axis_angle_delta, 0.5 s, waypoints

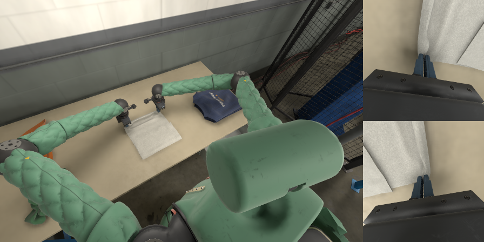R 790 -155 851, 5 0 -100, 100 0 5, 4. L 789 94 850, 5 1 -100, -100 0 -5, 5. Base. Camera 113 201 1828, 43 -38 -82, -56 -83 9

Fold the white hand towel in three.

right position: -5.2 -0.2 4.9; rotation: -0.01 -1.00 0.00 9.2; gripper: 0.6
left position: -5.2 -0.2 5.0; rotation: -0.03 -1.00 0.00 9.3; gripper: 0.6
